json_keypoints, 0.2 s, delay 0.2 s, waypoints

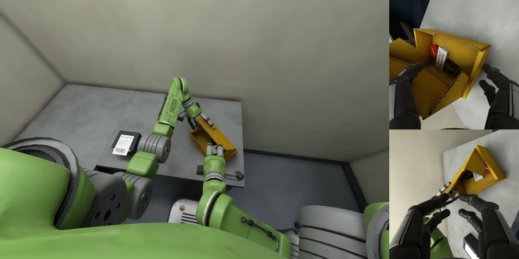R 325 -19 244, 82 5 -57, -57 -4 -82, 17, tips 19 -17 146, 18 17 147, -18 16 146, -18 -16 146. L 516 46 106, -29 -51 -81, 50 64 -59, 113, tips 18 63 147, 18 -66 146, -18 -78 142, -18 62 147. Base. Head 10 58. Camera 99 13 753, 52 9 -85, 18 -98 0
{"right": {"points": [227.2, -25.4, 313.2, 336.0, -18.7, 259.7, 314.6, -20.0, 229.1], "thumb": [18.6, -16.7, 146.1], "index": [18.4, 16.6, 146.8], "middle": [-18.4, 16.1, 146.4], "ring": [-18.4, -16.2, 146.4]}, "left": {"points": [550.6, 108.0, 202.7, 548.8, 88.7, 66.9, 482.7, 3.8, 144.8], "thumb": [18.1, 63.0, 146.8], "index": [18.4, -65.8, 146.4], "middle": [-18.4, -77.9, 141.8], "ring": [-18.4, 62.0, 147.2]}, "base": [0.0, 0.0, 0.000], "head": [0.176, 1.011]}

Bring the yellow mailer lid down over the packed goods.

{"right": {"points": [227.8, -25.5, 313.2, 336.6, -18.6, 259.6, 315.0, -19.9, 228.9], "thumb": [18.6, -17.5, 146.2], "index": [18.4, 16.5, 146.8], "middle": [-18.4, 16.6, 146.7], "ring": [-18.4, -16.9, 146.4]}, "left": {"points": [551.5, 107.4, 202.1, 551.9, 91.1, 63.5, 481.0, 0.1, 147.3], "thumb": [18.1, 63.7, 146.9], "index": [18.4, -73.8, 143.3], "middle": [-18.4, -36.0, 148.7], "ring": [-18.4, 63.5, 146.8]}, "base": [0.1, -0.4, 0.000], "head": [0.158, 1.001]}
